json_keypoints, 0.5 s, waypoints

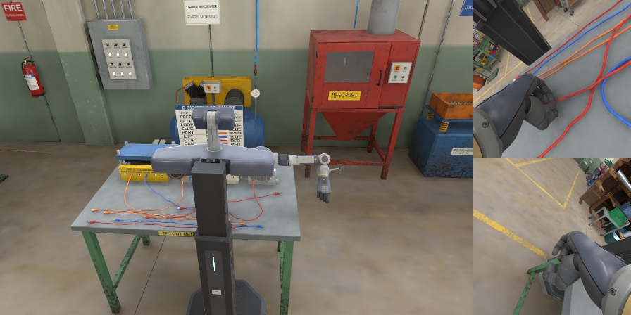R 278 -575 77, 0 -2 -100, -100 -1 0, 9, tips 17 30 106, 18 64 107, 6 43 74, -10 40 66, -22 39 59. L 237 48 -3, 0 3 -100, 100 7 0, 0, tips 18 -40 106, 20 -52 107, 7 -45 63, -10 -43 56, -22 -42 51. Base. Camera -1208 -265 1232, 85 11 -51, 11 -99 -3
{"right": {"points": [278.0, -571.5, 196.6, 292.3, -574.3, 76.6, 263.5, -574.7, 76.6], "thumb": [17.3, 29.7, 106.1], "index": [17.9, 63.9, 107.5], "middle": [6.1, 43.3, 73.8], "ring": [-10.0, 39.8, 66.3], "little": [-21.7, 38.8, 59.5]}, "left": {"points": [237.4, 45.3, 116.8, 247.4, 49.1, -3.1, 227.5, 47.7, -3.2], "thumb": [18.1, -40.2, 105.8], "index": [19.6, -52.1, 107.0], "middle": [6.6, -44.8, 62.7], "ring": [-10.1, -43.3, 55.8], "little": [-21.8, -41.8, 51.1]}, "base": [0.0, 0.0, 0.000]}

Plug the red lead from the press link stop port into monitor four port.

{"right": {"points": [278.1, -571.2, 196.7, 292.5, -574.0, 76.7, 263.5, -574.4, 76.7], "thumb": [16.6, 30.3, 106.4], "index": [17.9, 63.2, 107.9], "middle": [6.1, 43.6, 73.3], "ring": [-10.1, 39.7, 66.3], "little": [-21.4, 38.8, 59.5]}, "left": {"points": [237.1, 46.0, 115.0, 247.3, 49.4, -4.9, 227.3, 48.0, -5.0], "thumb": [20.0, -58.4, 93.4], "index": [22.5, -35.5, 95.2], "middle": [6.6, -44.5, 63.3], "ring": [-10.0, -42.9, 55.7], "little": [-21.2, -40.9, 51.8]}, "base": [0.1, 0.0, 0.000]}
